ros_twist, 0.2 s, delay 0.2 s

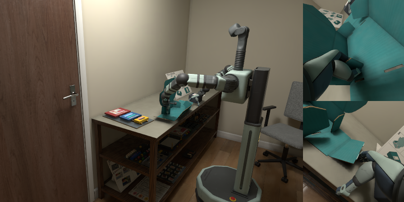R 463 -237 793, 0 23 -97, 100 4 1, 81, tips 13 -17 99, 17 96 100, 3 96 101, -11 97 98. L 556 120 794, 1 -2 -100, -38 93 -2, 0, tips 16 -27 103, 17 -36 103, 4 -35 103, -9 -34 101. Base. Camera -232 1632 1413, 51 -81 -29, -84 -54 2

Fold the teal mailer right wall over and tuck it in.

right_twist: {linear: {x: -0.001, y: 0.107, z: 0.003}, angular: {x: 0.53, y: -0.02, z: 0.04}}
right_gripper: {position: 0.081}
right_thumb: {thumb_x: 0.000, thumb_y: 0.000, thumb_z: 0.000}
right_index: {index_x: 0.000, index_y: 0.000, index_z: 0.000}
right_middle: {middle_x: 0.000, middle_y: 0.000, middle_z: 0.000}
right_ring: {ring_x: 0.000, ring_y: 0.000, ring_z: 0.000}
left_twist: {linear: {x: 0.000, y: 0.000, z: 0.000}, angular: {x: 0.00, y: 0.00, z: 0.00}}
left_gripper: {position: 0.000}
left_thumb: {thumb_x: 0.000, thumb_y: 0.000, thumb_z: 0.000}
left_index: {index_x: 0.000, index_y: 0.000, index_z: 0.000}
left_middle: {middle_x: 0.000, middle_y: 0.000, middle_z: 0.000}
left_ring: {ring_x: 0.000, ring_y: 0.000, ring_z: 0.000}
cmd_vel: {linear: {x: 0.000, y: 0.000}, angular: {z: 0.00}}
